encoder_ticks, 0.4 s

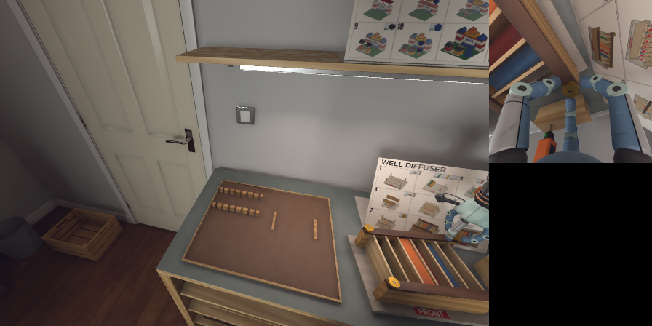R joints 32 59 40 2 77 24, 576 -367 993, -2 -2 -100, 56 -83 0, 35, tips 0 -26 146, 22 13 146, -22 13 146. Torso joints 307. Base. Camera 54 229 1573, 78 18 -60, 22 -98 0
2411,2718,2503,2065,2923,2319,35,0,-26,146,22,13,146,-22,13,146,307,0,0,2048

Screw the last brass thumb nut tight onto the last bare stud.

2412,2703,2534,2069,2898,1746,35,0,-25,146,22,12,146,-23,13,146,307,0,0,2048
